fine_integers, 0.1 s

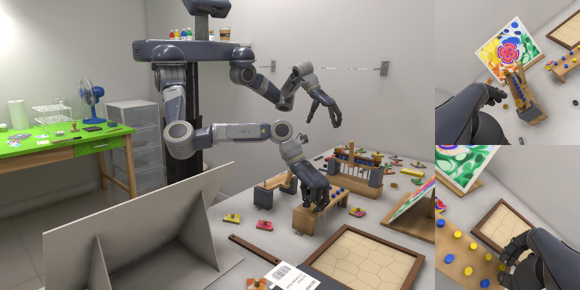R 633 -119 90, 0 0 -100, 100 2 0, 14, tips 15 33 124, 24 61 125, 6 62 126, -10 40 66, -21 39 60. L 462 270 249, 0 0 -100, -100 0 0, 96, tips 15 12 123, 21 -106 124, 4 -106 125, -13 -107 122, -28 -104 102. Base. Camera 958 -848 509, -67 68 -29, 71 70 -1
63263,-11863,9016,-21993,-22428,-41,1393,1455,3251,12437,2380,6121,12518,600,6165,12558,-989,3988,6623,-2133,3887,5977,46205,27007,24937,22193,-22191,40,9600,1506,1200,12308,2110,-10567,12423,401,-10621,12530,-1254,-10690,12154,-2814,-10437,10222,0,0,0

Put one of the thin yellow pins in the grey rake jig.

63240,-11870,8248,-22005,-22432,-49,1416,1459,3228,12441,2362,6111,12555,598,6183,12565,-996,4002,6621,-2107,3891,5983,46195,27002,24947,22192,-22192,43,9600,1506,1200,12308,2110,-10567,12423,401,-10621,12530,-1254,-10690,12154,-2814,-10437,10222,-5,-7,1
